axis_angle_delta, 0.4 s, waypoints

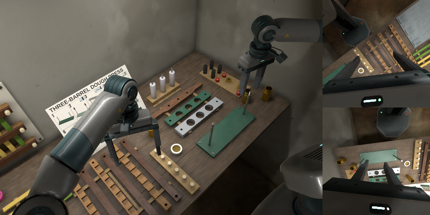R 467 -274 312, -2 1 -100, 12 99 0, 58. L 464 242 311, -19 7 -98, 32 95 0, 128. Base. Camera 63 366 997, 58 -33 -75, -55 -83 -6

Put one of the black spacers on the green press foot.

right position: 7.7 -3.1 -3.8; rotation: 0.07 0.16 -0.99 30.4; gripper: 4.6
left position: 0.0 0.0 0.0
base: 0.0 0.0 0.0
